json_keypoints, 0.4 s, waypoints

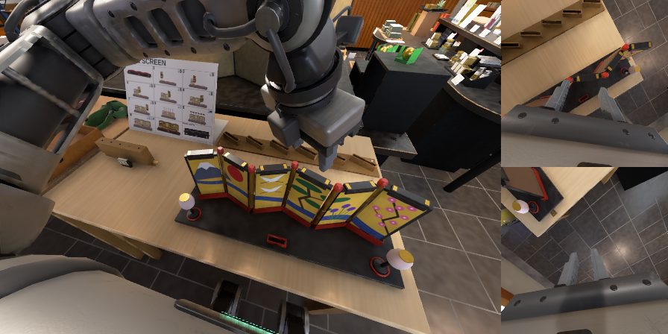R 390 -431 262, 0 0 -100, 91 -42 0, 24. L 342 -18 273, 30 -28 -91, -67 -74 0, 55. Base. Head 16 48. Camera 116 22 463, 64 18 -74, 28 -96 0
{"right": {"points": [390.5, -430.5, 382.1, 369.9, -421.3, 262.2, 410.2, -439.7, 262.0]}, "left": {"points": [305.3, 15.6, 382.2, 316.4, -45.7, 273.1, 366.8, 9.3, 272.8]}, "base": [0.0, 0.0, 0.000], "head": [0.279, 0.837]}

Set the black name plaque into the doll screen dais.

{"right": {"points": [390.4, -430.2, 382.2, 369.6, -421.1, 262.2, 410.4, -439.7, 262.1]}, "left": {"points": [330.1, 153.9, 359.3, 353.6, 95.1, 250.3, 392.6, 162.2, 250.1]}}
